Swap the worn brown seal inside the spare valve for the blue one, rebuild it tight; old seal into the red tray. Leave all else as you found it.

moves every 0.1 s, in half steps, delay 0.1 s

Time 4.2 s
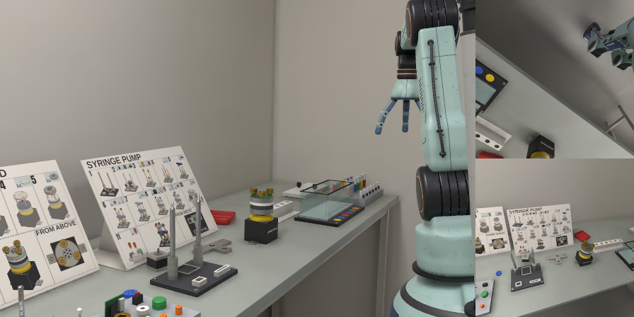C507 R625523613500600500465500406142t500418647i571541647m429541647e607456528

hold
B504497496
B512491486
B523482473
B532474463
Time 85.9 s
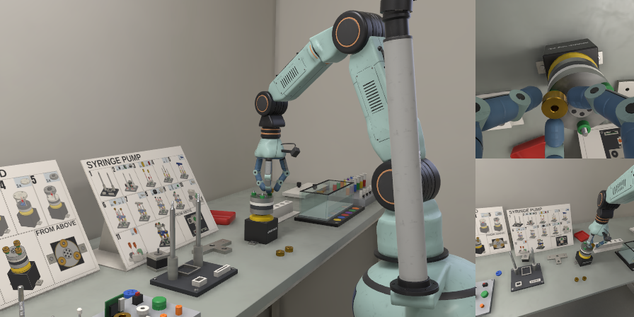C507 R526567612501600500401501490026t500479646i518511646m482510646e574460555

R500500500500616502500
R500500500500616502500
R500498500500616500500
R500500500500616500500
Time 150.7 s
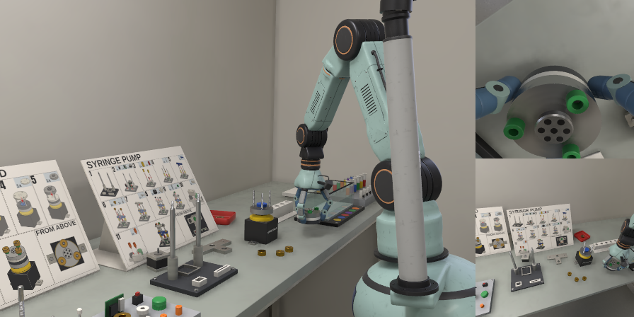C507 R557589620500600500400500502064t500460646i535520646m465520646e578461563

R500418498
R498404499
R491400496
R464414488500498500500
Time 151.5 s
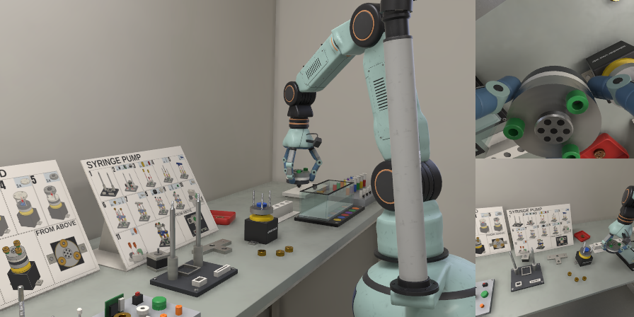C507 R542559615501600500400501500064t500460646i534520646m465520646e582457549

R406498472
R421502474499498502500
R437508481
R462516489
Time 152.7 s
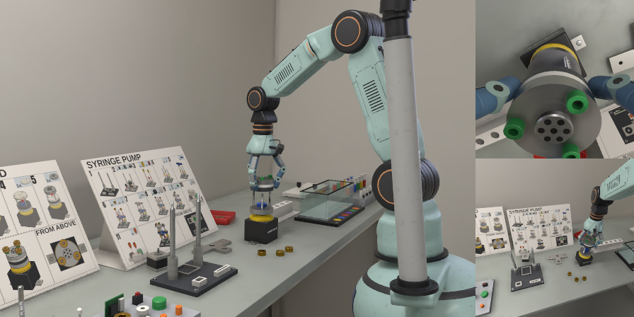C507 R520564608501600500400501499064t500460646i535520646m465520646e573460553

R500508500500498502500
R500508500
R500506500500500500500
R500506500
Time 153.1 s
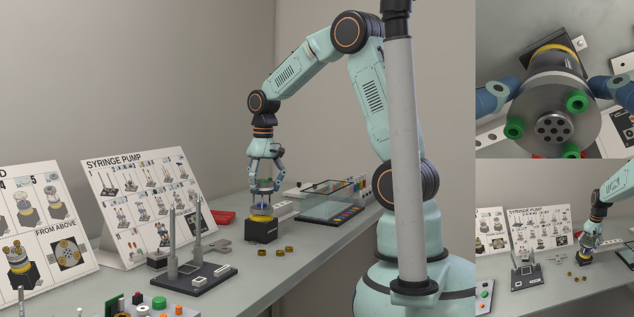C507 R520567608500600500400500498064t500460646i535520646m465520646e573460554

R500508500
R502508500
R500508500
R500506500
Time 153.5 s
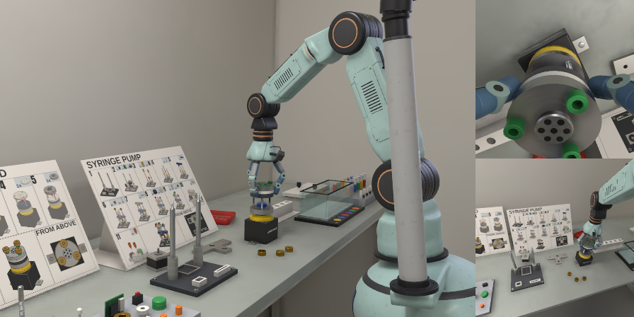C507 R520569608500600500400500498064t500460646i535520646m465520646e572461555

R500506500
R500506500
R500508500
R500508500
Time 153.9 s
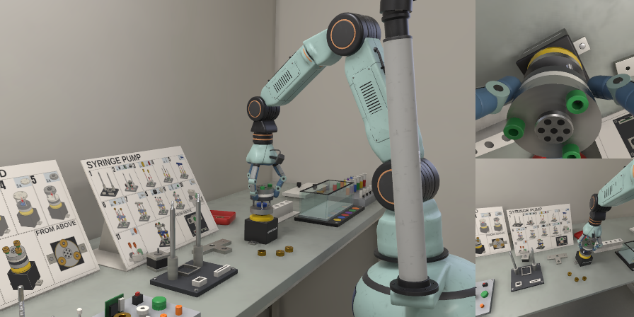C507 R520572608500600500400500498064t500460646i535520646m466520646e571461556

R500506500
R500506498
R500508498
R500508500
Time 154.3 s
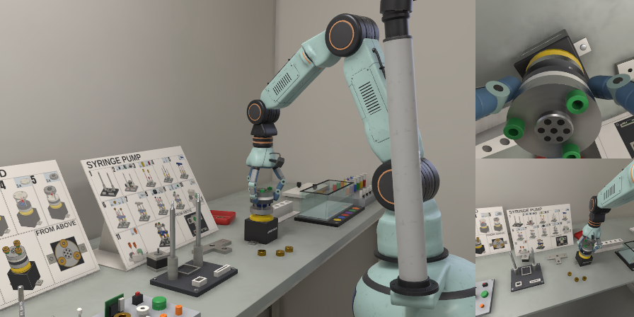C507 R519574608500600500400500498064t500460646i535520646m466520646e570462557

R502508500
R502508500
R500506500
R500506500
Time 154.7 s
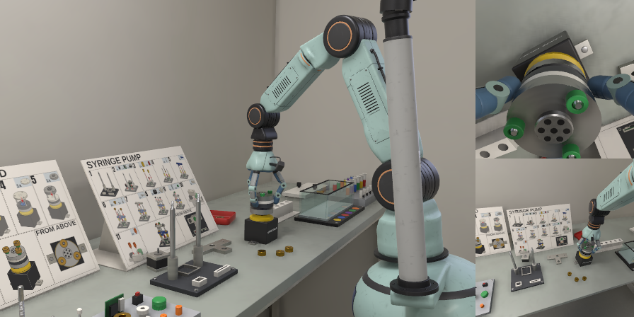C507 R520577608500600500400500498064t500460646i535520646m466520646e569462558

R500508500
R500506500
R500502500
hold
hold
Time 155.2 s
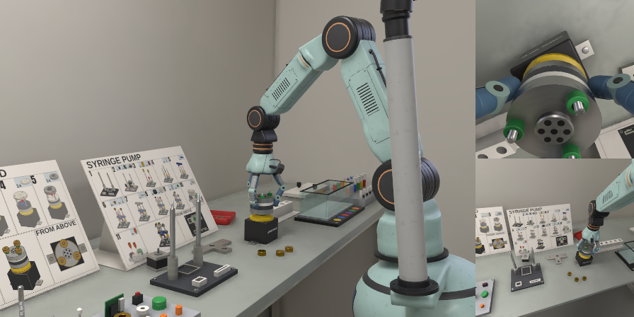C507 R520578608500600500400500498064t500460646i535520646m466520646e569463558

R500496500
Ri481490494m518489494
hold
hold
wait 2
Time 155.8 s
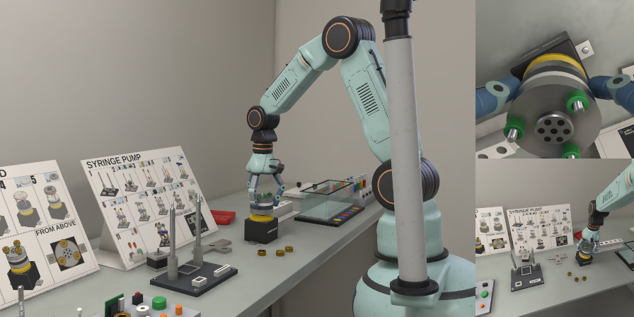C507 R520578608500600500400500498064t500459646i535520646m465520646e569463558

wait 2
R500500500t500510498i486493496m513492496
Rt500503499i496498499m504498499
Rt500499500i501501500m499501500
Rt500497500i503502500m497502500
Rt500495500i505503500m495503500
Rt500492500i507504500m493504500
Rt500495500i505503500m495503500
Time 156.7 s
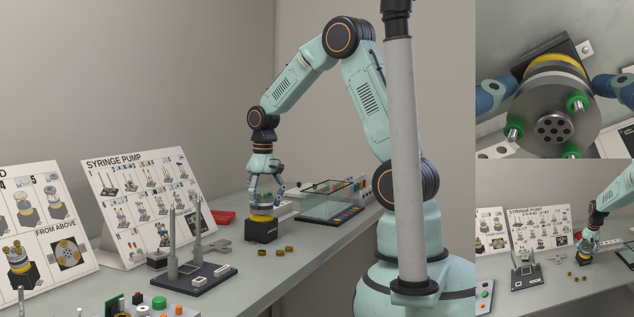C507 R520578608500600500400500498076t500453646i540523646m460523646e569463558

hold
hold
hold
R500478500
R502454500t500500501
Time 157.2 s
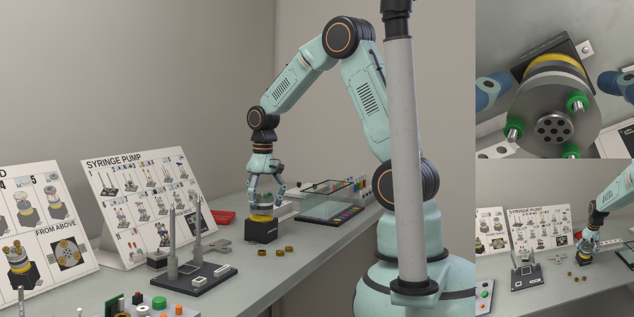C507 R520576608500600500400500498082t500451646i542524646m457524646e569462557

R502432500
R500422494500498500500
R498432466500490500500
R498452435500480498500t500506500i495497501m505497501
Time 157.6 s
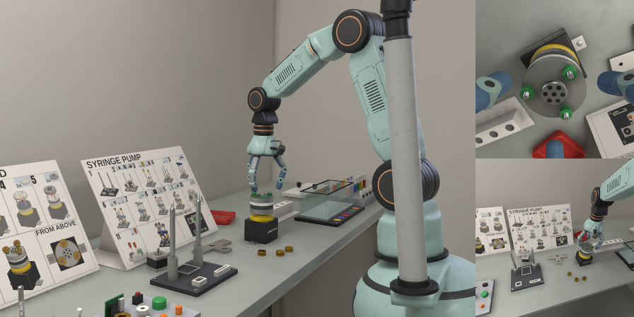C507 R520561605500600501400500495082t500451647i542524646m457524646e576458551

R498478410500476498500t500512500i489494501m511494501
R495502400498476500500t500512499
R495522398498476500500t500513500i489494500m511494500
R495540404498474500500t500512500i489493500m511494500
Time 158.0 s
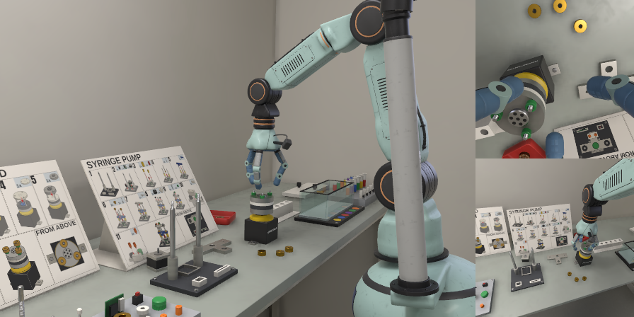C507 R519560584500600501403500477057t500465647i532518647m468518647e583455542

R496566429498474500500t500511500i489494499m511494499
R497590455498474500500t500504499i493496498m507496498
R499602482498476499500t500504500i496498500m504497500
R499600496500478500500t500505498i495497498m505497498
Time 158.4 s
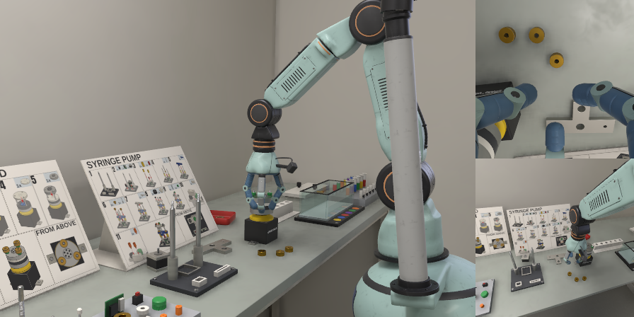C507 R519578573501600500409501459035t500474646i522513646m478513646e576457544

R500586500500484500500t500510496i489493495m511493495
R500562500500492502500t500502499i497498499m504498499
R502532500t500505499i493496498m507496498
R502510500t500495503i506504504m494504504
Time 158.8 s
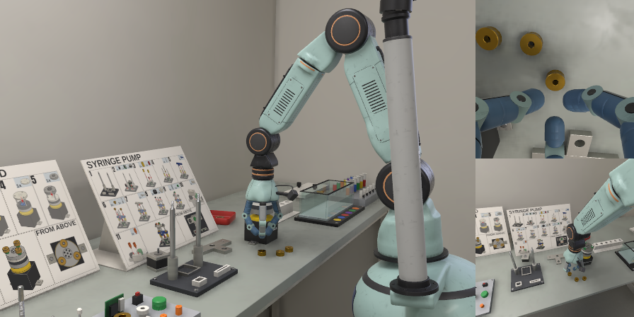C507 R519592573500600501412500452020t500481644i515509644m485509644e567461549

R500500500500500500500
hold
R500502500
R500516500498500500500m499500500
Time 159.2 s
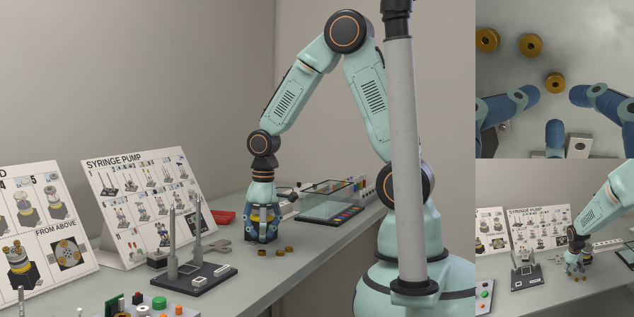C507 R519592573500600501412500452031t500477647i520512647m480512647e567461549

R500530500
R498536500
R500534500
R500530500
